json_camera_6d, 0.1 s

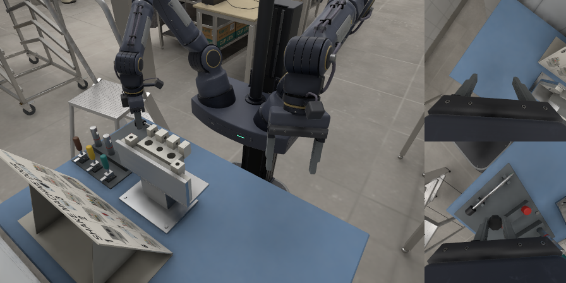R -265 -70 1051, -3 78 63, 32 60 -73, 29. L 166 51 617, -4 93 36, -99 -8 9, 80. Base. Camera 710, 0 -75 -66
{"right": {"position": [-0.265, -0.070, 1.051], "rotation": [0.948, -0.181, 0.262, 0.317, 0.603, -0.732], "gripper": 0.029}, "left": {"position": [0.166, 0.051, 0.617], "rotation": [-0.107, 0.359, -0.927, -0.993, -0.077, 0.085], "gripper": 0.080}, "base": [0.000, 0.000, 0.000]}

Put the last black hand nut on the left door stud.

{"right": {"position": [-0.248, -0.063, 1.028], "rotation": [0.829, -0.246, 0.502, 0.554, 0.486, -0.676], "gripper": 0.000}, "left": {"position": [0.166, 0.051, 0.617], "rotation": [-0.107, 0.359, -0.927, -0.993, -0.077, 0.085], "gripper": 0.080}, "base": [0.000, 0.000, 0.000]}
